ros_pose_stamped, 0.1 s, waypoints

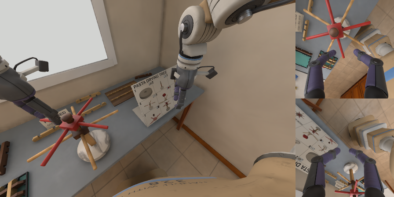R 309 -205 336, 0 0 -100, -92 39 0, 22, tips 0 -20 146, 0 19 147. L 331 203 373, 1 0 -100, -57 -82 -1, 46, tips 0 32 146, 0 -31 146. Base. Camera 96 -24 613, 67 -21 -71, -29 -96 0
right_pose: {position: {x: 0.3092, y: -0.2050, z: 0.3361}, orientation: {x: 0.552, y: -0.834, z: 0.001, w: 0.001}}
right_gripper: {position: 0.0220}
right_thumb: {thumb_x: 0.0000, thumb_y: -0.0196, thumb_z: 0.1460}
right_index: {index_x: 0.0000, index_y: 0.0189, index_z: 0.1467}
left_pose: {position: {x: 0.3314, y: 0.2029, z: 0.3730}, orientation: {x: -0.954, y: 0.301, z: -0.004, w: 0.003}}
left_gripper: {position: 0.0460}
left_thumb: {thumb_x: 0.0000, thumb_y: 0.0316, thumb_z: 0.1463}
left_index: {index_x: 0.0000, index_y: -0.0310, index_z: 0.1465}
base: {forward: 0.0000, left: 0.0000, turn_left: 0.000}

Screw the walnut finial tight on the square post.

right_pose: {position: {x: 0.3094, y: -0.2048, z: 0.3361}, orientation: {x: 0.551, y: -0.834, z: -0.001, w: -0.003}}
right_gripper: {position: 0.0226}
right_thumb: {thumb_x: 0.0000, thumb_y: -0.0200, thumb_z: 0.1460}
right_index: {index_x: 0.0000, index_y: 0.0190, index_z: 0.1466}
left_pose: {position: {x: 0.3103, y: 0.2012, z: 0.3839}, orientation: {x: -0.953, y: 0.304, z: 0.002, w: 0.002}}
left_gripper: {position: 0.0469}
left_index: {index_x: 0.0000, index_y: -0.0314, index_z: 0.1465}
base: {forward: -0.0001, left: 0.0001, turn_left: 0.000}
